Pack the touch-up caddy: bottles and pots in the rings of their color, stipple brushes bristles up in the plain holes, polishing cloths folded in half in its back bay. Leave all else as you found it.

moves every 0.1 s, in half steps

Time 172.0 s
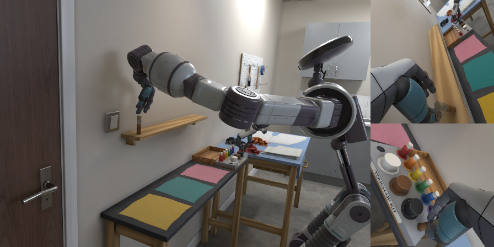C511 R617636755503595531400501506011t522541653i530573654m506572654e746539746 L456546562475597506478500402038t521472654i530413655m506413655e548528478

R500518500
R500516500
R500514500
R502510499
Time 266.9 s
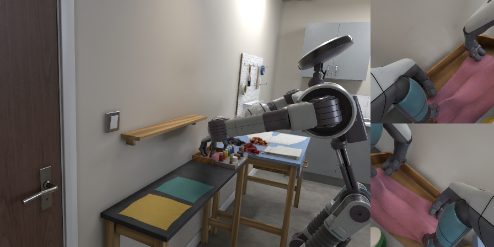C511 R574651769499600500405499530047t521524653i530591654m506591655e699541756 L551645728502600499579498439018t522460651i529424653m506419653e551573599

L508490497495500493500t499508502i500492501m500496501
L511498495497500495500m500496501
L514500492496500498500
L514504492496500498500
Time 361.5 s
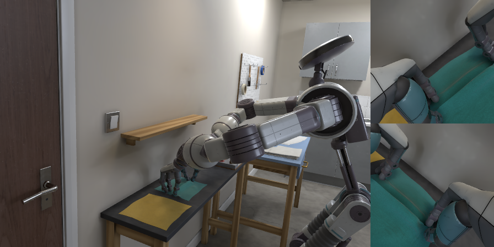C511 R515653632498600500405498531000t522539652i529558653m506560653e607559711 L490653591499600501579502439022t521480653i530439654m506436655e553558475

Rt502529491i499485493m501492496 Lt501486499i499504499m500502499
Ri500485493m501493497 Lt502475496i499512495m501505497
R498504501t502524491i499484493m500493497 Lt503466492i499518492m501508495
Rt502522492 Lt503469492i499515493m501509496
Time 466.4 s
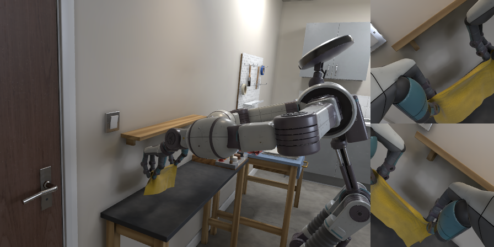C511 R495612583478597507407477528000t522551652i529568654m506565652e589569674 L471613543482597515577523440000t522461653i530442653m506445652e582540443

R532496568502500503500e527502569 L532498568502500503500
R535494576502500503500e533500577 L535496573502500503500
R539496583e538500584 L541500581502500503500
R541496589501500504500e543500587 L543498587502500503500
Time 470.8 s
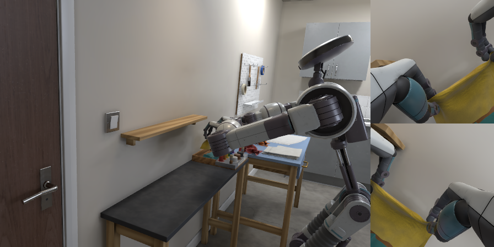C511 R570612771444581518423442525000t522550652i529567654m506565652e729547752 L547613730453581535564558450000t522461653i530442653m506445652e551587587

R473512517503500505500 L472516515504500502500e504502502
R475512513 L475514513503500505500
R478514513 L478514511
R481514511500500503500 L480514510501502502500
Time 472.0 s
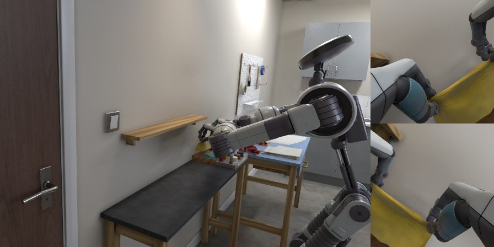C511 R562616776441579519425438524000t522550652i529567654m506565652e721553753 L538618735451579538562562452000t522461653i530442653m506445652e553588588

hold
hold
hold
hold
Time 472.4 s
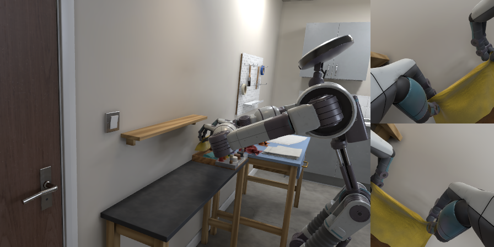C511 R562616776441579519425438524000t522550652i529567654m506565652e721553753 L538618735451579538562562452000t522461653i530442653m506445652e553588588

R500504500 L500504500
R502508499 L502508499
R502512499 L503512498499500498500
R502514499499500498500 L503512498498500497500
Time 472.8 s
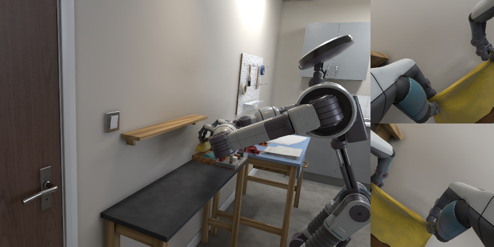C511 R562617775441579519425438524000t522550652i529567654m506565652e721554752 L539620734452579537563561452000t522461653i530442653m506445652e553589588

R502516499 L503514498498500497500e498498501
R503518498500500497500 L503516498498500497500
R505522497 L503518498498500497500
R503522498499500498500 L505518497497500495500
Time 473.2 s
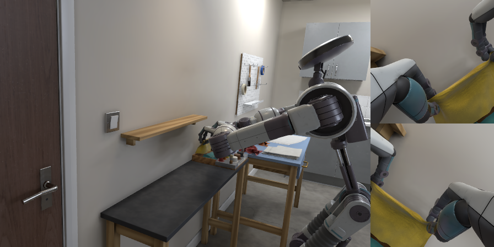C511 R562621775443580519424440524000t522550652i529567654m506565652e721555752 L539623734453581536564559451000t522461653i530442653m506445652e553590588

R505524497498500497500 L505518497497500495500
R505520497 L505518497497500495500
R503518498499500496500 L503518498498500497500
R502520499499500496500 L503518498498500497500
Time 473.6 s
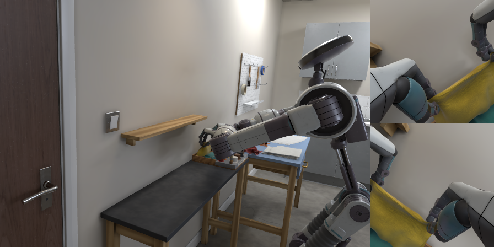C511 R564626774444581518423442525000t522550652i529567654m506565652e720556752 L540627733456583534566556449000t522461653i530442653m506445652e554591588

R497518500499500496500 L502516499498500497500
R497518500 L500516500498500497500
R496512501499500498500 L500512500e500498503
R497512502 L500510500499500498500
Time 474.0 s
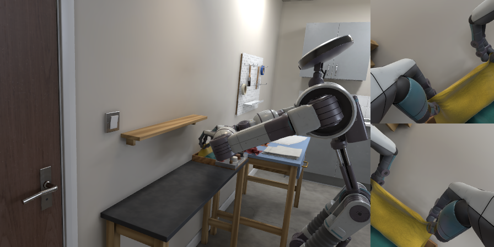C511 R563629774446583517421444525000t522550652i529567654m506565652e719557752 L541630733458584533567554448000t522461653i530442653m506445652e555592588

R497508502 L500508500
R497508502
hold
hold
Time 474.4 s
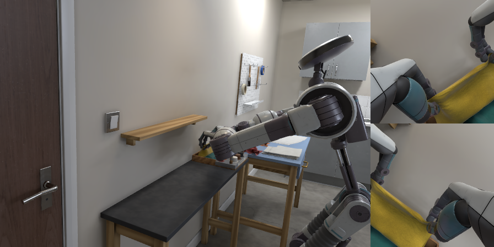C511 R562631775446583517421444525000t522550652i529567654m506565652e718558752 L541631733458585532567553448000t522461653i530442653m506445652e555592588

hold
hold
hold
hold
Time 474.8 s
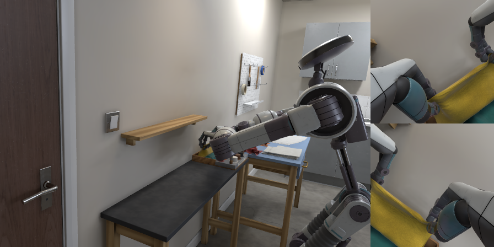C511 R562631775446583517421444525000t522550652i529567654m506565652e718558752 L541631733458585532567553448000t522461653i530442653m506445652e555592588

hold
R502504499500500497500 L500504500499500498500
R503508498499500496500 L502506499498500497500
R506510498499500496500 L503506498498500497500
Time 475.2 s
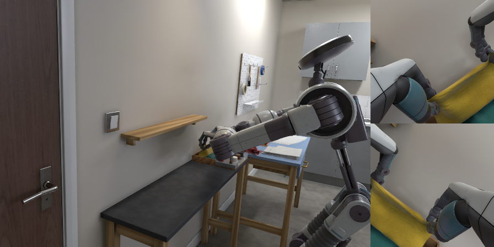C511 R563632774448584517420445525000t522550652i529567654m506565652e717557753 L541632733459586532568552448000t522461653i530442653m506445652e555592588

R509514496498500494500 L505506497498500497500
R509512496498500494500 L507510495497500495500
R509512496497500492500 L508510497495500493500
R511514495497500490500 L509512496495500493500
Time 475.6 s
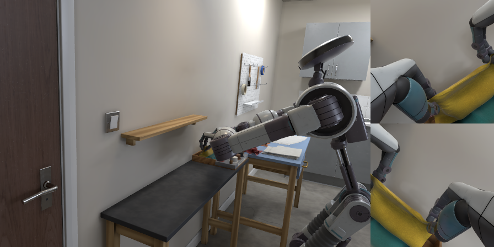C511 R565635773452586515418450526000t522550652i529567654m506565652e717556753 L542634732462588529570548447000t522461653i530442653m506445652e555593588

R513512494497500490500 L511512495495500493500
R514514492496500488500 L513514494494500492500
R514516492496500488500 L513512494494500492500
R514514492495500486500 L513514494493500490500e500494503
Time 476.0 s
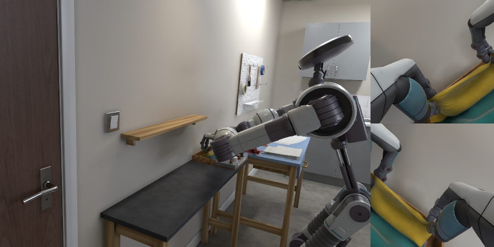C511 R568638772459590513414457527000t522551652i529568654m506565652e716552754 L545637731467591526572542445000t522461653i530442653m506445652e556594588

R516516491494500485500 L513514494491500491500
R514514492496500483500 L513512494490500490500
R516518491496500483500m501495498 L515516494491500487500
R514514492496500483500e482466506 L513514494491500487500
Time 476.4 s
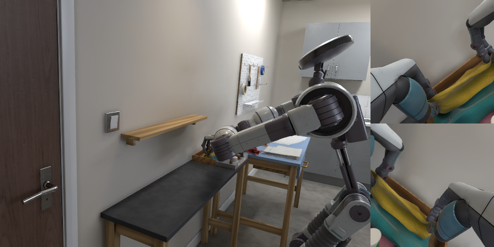C511 R572641770469595510410468529000t522551652i530568654m506565652e714546755 L548640729474595520575532442000t522461653i530442653m506445652e556593589

R513514494496500483500e475464506 L511510495492500489500
R511512495496500483500e476468505 L511510495492500489500
R511512495495500486500e482476503 L509510496493500490500
R509508496497500490500 L509510496494500492500
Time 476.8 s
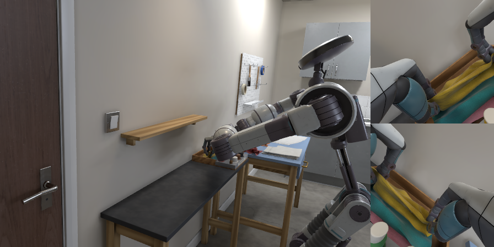C511 R574644768479598506407478530000t522551652i530568654m506565652e710540756 L551643728481597514577524441000t522461653i530442653m506445652e556593590

R508508497499500491500 L508508497495500493500
R505506497 L505504497
L503502498
R502502499 L502502499
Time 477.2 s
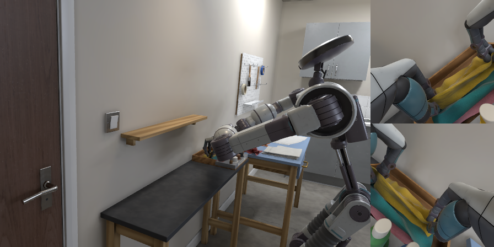C511 R575645768482598506406481530000t522551652i530568654m506565652e709539756 L552644727483598513578521441000t522461653i530442653m506445652e557593590

Ri499480492
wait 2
Rt503525490
Rm500495498
Rt503520492i502484493m500497498 L502500499499500498500t502474491i499512494m500501498
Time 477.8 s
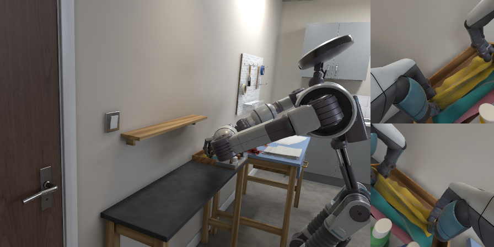C511 R575645768482598506406481530000t521551652i528568655m506564653e709539756 L552644727483598513578521441000t522461653i530442653m506445652e557593590

R502500499t502507497i502495497m500503500 L507500495t501485496i500498499m500491501
R503500498499500498500t500494501i501505500m500509502 L509498496498500497500t499496500i499491500m500484502
R505500497498500497500t499490501i500507500m500510502 L511500495497500495500t499501501i499483502m500483503
R505498497499500496500t499489502i500507500m500509502 L511498495495500493500i498486500m500486502
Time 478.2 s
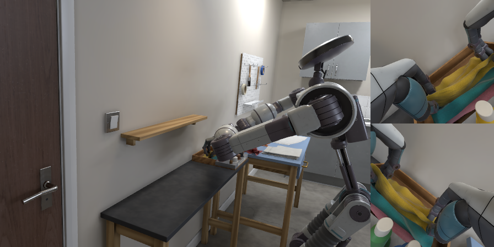C511 R576645767483598505406482530009t521544653i530573654m506574654e709538756 L554644726486598511578518440008t521457653i530429655m506428654e557594590

R505500497498500494500t500493501i500504500m500503500 L513502494495502493500i499491500m500494501
R507500495497500492500t500498500i500501500e496496501 L513500494495502493500i500499499m500499500
R507500495497500492500m500499500e500498500 L513502494494500492500e497492507
R509500496499500491500t500501500e500498500 L511500495491498491500
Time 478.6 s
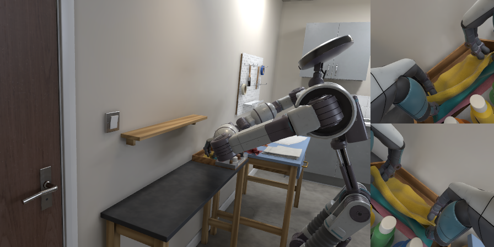C511 R578645766488599504405488530014t521541653i530575654m506575654e708537756 L557644724491599507579511439014t521459653i530425654m506425654e556593590

R505496497499500491500e500496500 L512498496491500491500i500501501
R507500495497500490500 L512502496493500490500
R507502495496500491500 L511502495493500490500
R505500497497500492500e500502500 L509500496494500492500
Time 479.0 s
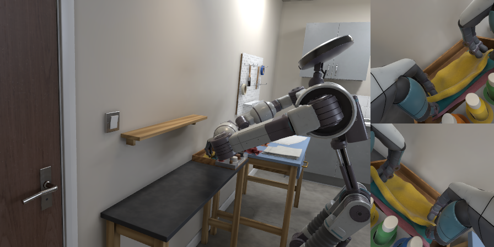C511 R579645765495600502405494530014t521541653i530575654m506575655e707536756 L559644723498600502579503439013t522459653i530425655m506425654e557592592

Re504510499 L507500495495500493500
R504502499 L503500498
L502500499499500498500
hold
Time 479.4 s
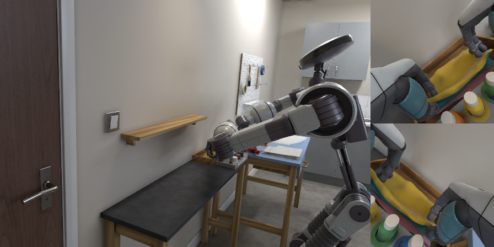C511 R580645765496600501405496530014t521541653i530575654m506575655e708537756 L560644723500600500579500439013t522459653i530425655m506425654e557592592

hold
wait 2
R500496500 L500496500
R500492500 L500492500
R500484500 L500484500
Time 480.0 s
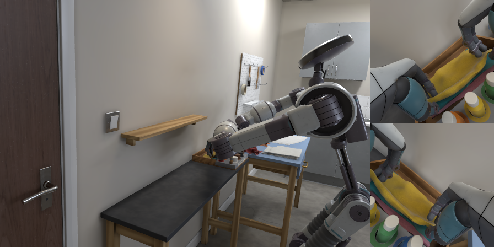C511 R580645765496600501405496530014t521541653i530575654m506575655e708537756 L560644723500600500579500439013t522459653i530425655m506425654e557592592

R500480500 L500482500
R500476500 L500476500
R499474498 L500474500501500502500
R498468501501500502500 L498470501502500503500
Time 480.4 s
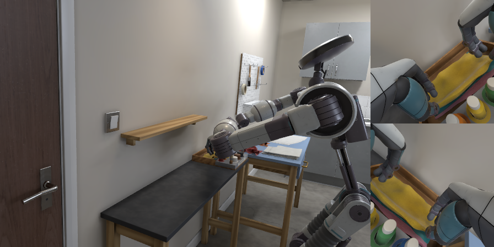C511 R580640765496600501405496530014t521541653i530575654m506575655e710536756 L560639723499600501579501439013t522459653i530425655m506425654e556590592

R500466503 L496470501502500503500
R501468504501500504500 L494468502503500505500
R500470503501500504500 L494468502503500505500e489484498
R500472503501500504500 L494472502505500507500e489484498
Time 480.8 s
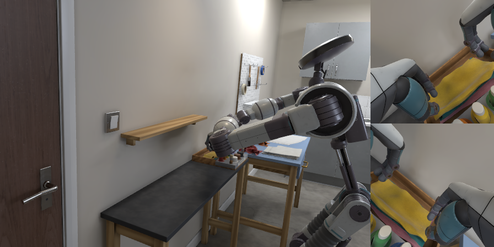C511 R580633766494600502405493530014t521541653i530575654m506575655e714535755 L559633723496600503579505439013t522459653i530425655m506425654e554588592

R497472502502500506500 L494476502505500507500
R498476504502500506500 L494478502506500508500
R497478502502500506500 L492480503506500508500
R498486501501500504500 L496488501
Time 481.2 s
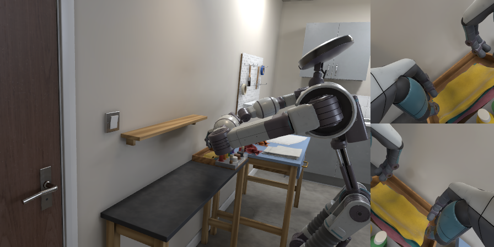C511 R579628766489599504405489530014t521541653i530575654m506575655e717535755 L557628724491599507579511439013t522459653i530425655m506425654e553586591

hold
hold
hold
R493516500499500498500 L494514502499500498500
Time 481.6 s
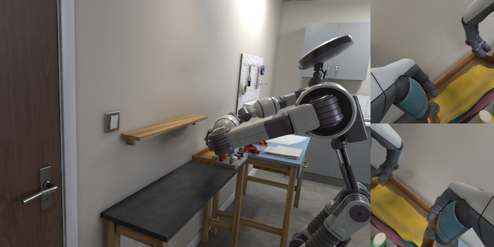C511 R579627766489599504405488530014t521541653i530575654m506575655e717535755 L557627724490599507579512439013t522459653i530425655m506425654e553586591

R487528499499500496500 L490528503498500497500
R484536499498500494500e462496505 L488538501497500495500
R486532500499500496500 L488536501497500495500
R489532498499500496500 L493532500e504506499
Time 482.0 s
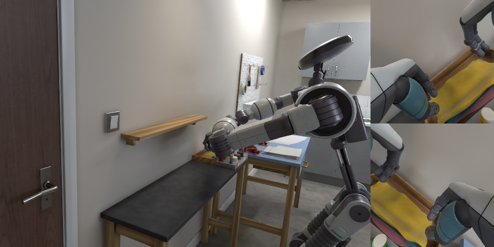C511 R576635766492600502405492530014t521541653i530575654m506575655e711535756 L555635724494600505579508439013t522459653i530425655m506425654e554588591

R495532496 L497530500498500497500e503506498
R499528498 L500530497e503508498
R500530497499500498500 L500532497
R497528500 L499526498500500500500
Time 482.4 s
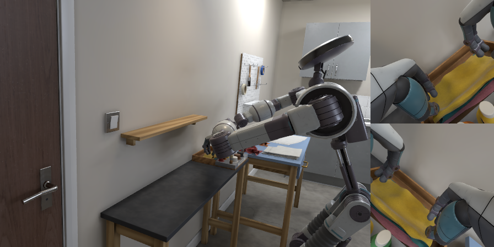C511 R576641765494600502405493530014t521541653i530575654m506575655e707536756 L555641724495600504579507439013t522459653i530425655m506425654e555590591

R497526500 L500526500
R500526500 L502526499
R503524498 L504524499499500498500
R506522498500500497500 L506522498
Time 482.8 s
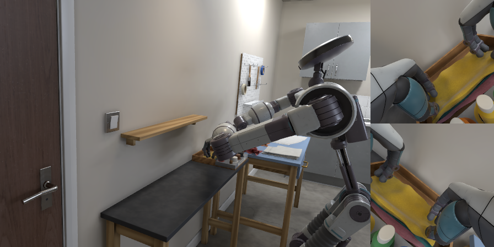C511 R576646765494600502405494531014t521541653i530575654m506575655e705538756 L555646723496600503579505439013t522459653i530425655m506425654e556593591

R506520498 L506520498
R505518497 L503516498
R503514498 L503514498
R502508499 L502510499
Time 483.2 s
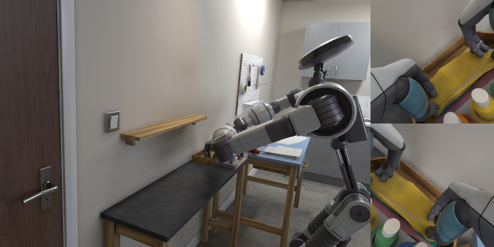C511 R577649765495600502405495531014t521541653i530575654m506575655e704539756 L556649723495600503579506439012t522458653i530425655m506425654e557594590

R502506499
hold
Lt499502500
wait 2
R501494502 L500498500
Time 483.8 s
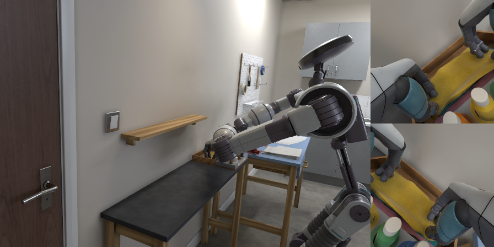C511 R577650765495600502405495531013t521541653i530575654m506575655e704540756 L556649723496600503579506439012t522458653i530425655m506425654e557595590

R500488503 L500492500t499503501e494490499
R500480503 L498484501
R498474501 L500478503
R501468504500500503500 L502474506501500502500t500501500
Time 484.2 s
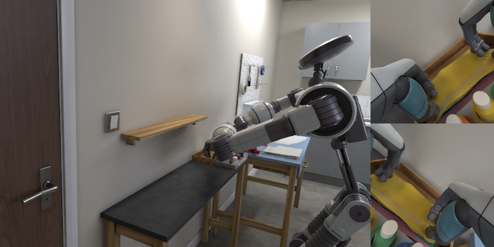C511 R577646765495600502405495531013t521541653i530575654m506575655e706538756 L556646723496600503579505439015t521460654i530425655m506425654e556593591

R501464509501500504500 L503470510502500503500t500499500
R504460512501500504500 L503466515502500503500
R503458510501500504500e519484499 L503466515502500503500
R502472506 L503478510t500499500
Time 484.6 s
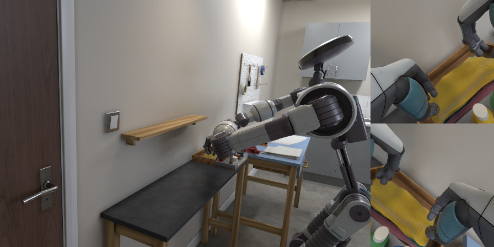C511 R577638767492600502405492531013t521541653i530575654m506575655e710536756 L556640726493600505579508439014t521460654i530425655m506425654e556591593

L500492503
R500500500
R498500501
Rt500498500i500502500m500502500 L500500500t500501500i500499500m500499500
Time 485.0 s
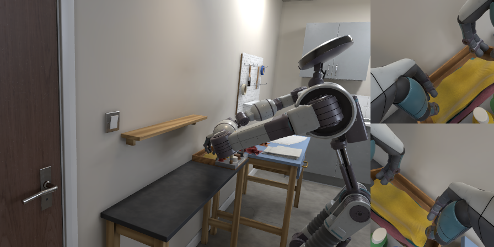C511 R577637767492600503405491530013t521541653i530575654m506575655e711536756 L556638726493600505579509439014t521459654i530425655m506425654e556590593

R500492500t500494500i500505500m500505500 L502490499501500502500t500504500i500495500m500496500
R503482500501500502500t500491500i500508500m500509500 L500480497t500508500i500492500m500492500e493486497
R503472500t500489500i500510500m500510500 L500470497501500502500t500510500i500490500m500490500e490482497
R503470500502500503500t500489500i500511500m500511500 L501466494501500502500t500511499i500489499m500489500e490484497
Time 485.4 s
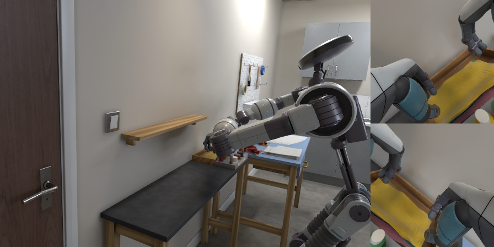C511 R578633768491600503405490531030t521533653i530583654m506583655e712535755 L556635726492600506579510439028t521466654i530418655m506417654e555588593

R504466499501500504500t500489500i500511500m500511500 L504462492502500503500t500511499i500489499m500489500e489488495
R509458499502500506500t500489500i500511500m500511500 L503454490503500505500t500512500i500489500m500489500e487484492
R512452496502500506500t500488500i500511500m500511500 L505450489503500505500t500512500i500489500m500489500e486484490
R517452496503500508500t500488500i500511500m500511500 L507448485505500507500t501512500i500489500m500489500e486484488
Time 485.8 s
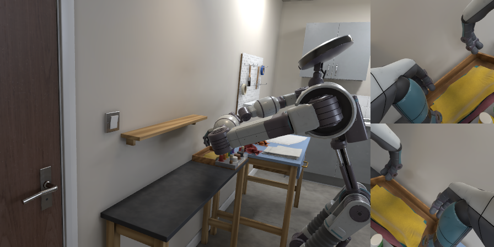C511 R579625767487599505406486530057t521520653i530597654m506597655e718534755 L557626724489599508579514440055t521480653i530404654m506404654e552585591

R519456496501500509500t500488500i500512500m500511500 L510452480505500507500t501512500i500489500m500489500e487486485
R522456497503500510500t501488500i500511500m500511500 L513454474506500508500t500512500i500489500m500489500e486488480
R531460495503500510500t501489500i500511500m500511500 L518458470506500508500t500511500i500489500m500489500e487492478
R537462493503500510500t500489500i500511500m500511500 L520458466506500508500t500511500i500489500m500489500e485492476
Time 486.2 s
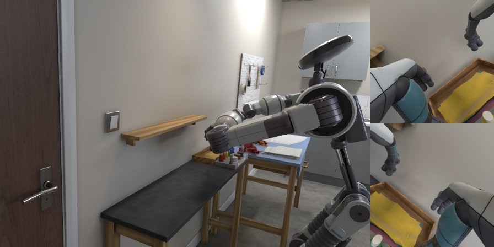C511 R584616766480598507407479530086t521505653i530611655m506611655e729535752 L559616719484598513578521440084t521494653i530390654m506390654e549583587

R540462494503500510500t500489500i500511500m500511500 L524460461507500510500t500511500i500489500m500489500e486492473
R541466493503500510500t500489500i500507501m500511500 L525466455507500510500t500512500i500491500m500489500
R547470494504498512500t500489499i500510499m500511500 L524472451506500508500t500511499i500489500m500489500
R551474493504498512500t500492499i500508499m500509500 L524474444506500508500t500509499i500491499m500490500
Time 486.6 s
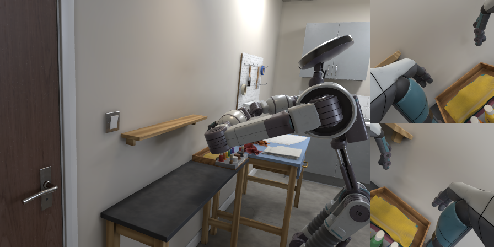C511 R592608765472596509409471529114t521490653i530624655m506625655e743537748 L564608710477596518576529442113t521509653i530376654m506376655e547582581

R558476495503500510500 L526474437505500511500m500494500e484498460
R564476496503500510500 L529476430505500511500e484496457
R566478497503500510500 L527478427504498509500e486498453
R565480495503500510500 L525480425506500508500e488500452
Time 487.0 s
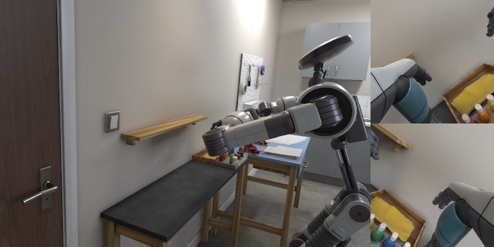C511 R605603764465593512411463528119t521486652i530630654m506630655e759541739 L569603696470593523573538444119t521514652i530370654m506370655e543582571

R562484498501500509500 L524484431505500507500e490500455
R558488498501500509500 L522490435502500506500e491502460
R553488499501500509500 L518488443502500506500e493500466
R552492500502500506500 L518494446501500504500e494502467
